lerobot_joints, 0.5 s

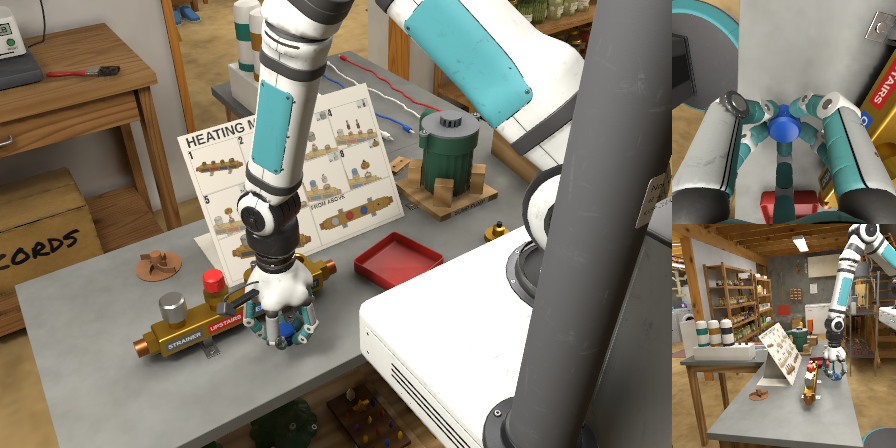R joints -27 41 123 1 16 69, 424 190 57, 0 0 -100, 74 -68 0, 28, tips 0 -22 146, 22 -8 146, 13 18 146, -12 18 146, -21 -7 146. Torso joints 783. Base. Camera -226 468 783, 70 -41 -59, -53 -85 -4
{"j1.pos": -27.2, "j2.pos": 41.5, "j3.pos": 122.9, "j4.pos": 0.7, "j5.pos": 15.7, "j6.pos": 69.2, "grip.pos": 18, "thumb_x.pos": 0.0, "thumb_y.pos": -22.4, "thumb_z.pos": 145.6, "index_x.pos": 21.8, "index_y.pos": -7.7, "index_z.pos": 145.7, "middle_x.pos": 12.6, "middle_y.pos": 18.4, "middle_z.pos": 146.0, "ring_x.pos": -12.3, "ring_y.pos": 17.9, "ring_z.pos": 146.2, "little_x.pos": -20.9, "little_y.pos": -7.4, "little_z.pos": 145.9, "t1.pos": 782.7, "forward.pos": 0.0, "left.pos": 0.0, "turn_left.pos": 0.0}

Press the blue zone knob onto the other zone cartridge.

{"j1.pos": -19.5, "j2.pos": 33.5, "j3.pos": 117.5, "j4.pos": -0.2, "j5.pos": 29.3, "j6.pos": 53.9, "grip.pos": 9, "thumb_x.pos": 0.0, "thumb_y.pos": -1.2, "thumb_z.pos": 133.4, "index_x.pos": -8.4, "index_y.pos": 3.0, "index_z.pos": 125.8, "middle_x.pos": -6.0, "middle_y.pos": -7.9, "middle_z.pos": 125.1, "ring_x.pos": 5.8, "ring_y.pos": -8.5, "ring_z.pos": 125.1, "little_x.pos": 9.2, "little_y.pos": 3.6, "little_z.pos": 125.2, "t1.pos": 782.7, "forward.pos": 0.0, "left.pos": -0.2, "turn_left.pos": 0.0}
